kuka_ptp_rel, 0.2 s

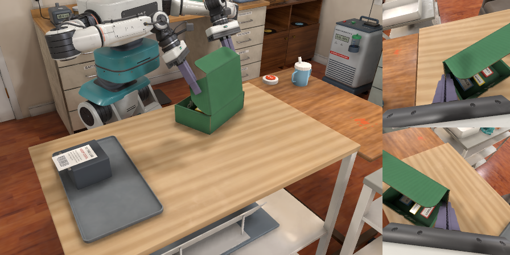R joints 103 46 -92 117 75 -74 50, 516 -131 170, 49 16 -86, 40 -91 6, 2. L joints 78 40 -63 118 64 -93 47, 513 124 171, 50 -15 -85, -37 -93 -6, 2. Torso joints 282. Base. Camera 1142 -991 695, -51 67 -54, 80 60 -1

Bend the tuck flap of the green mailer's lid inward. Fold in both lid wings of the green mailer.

R: PTP_REL {A1 0.02, A2 -3.63, A3 -1.74, A4 5.46, A5 -9.20, A6 -4.91, A7 22.62}
R: GRIP(0.4)
L: PTP_REL {A1 -0.77, A2 -3.99, A3 -2.75, A4 4.84, A5 -9.35, A6 -5.95, A7 18.92}
L: GRIP(0.0)
